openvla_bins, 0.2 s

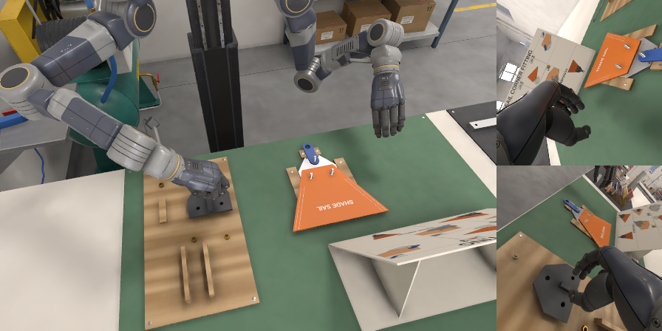R -99 64 759, 4 62 78, 98 -18 10, 25, tips 15 27 124, 24 67 125, 6 67 125, -10 40 66, -22 39 60. L 354 -99 833, 28 80 54, 34 -61 72, 30, tips 15 -24 125, 21 -69 126, 4 -69 125, -12 -70 122, -27 -72 109. Base. Camera 699, -3 -62 -78

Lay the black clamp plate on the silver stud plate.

127 135 137 128 125 128 67 128 128 128 128 128 128 128 128 128 128 128 128 128 128 128 128 128 128 128 128 128 79 128 128 128 128 128 128 128 128 128 128 128 128 128 128 128 128 128 128
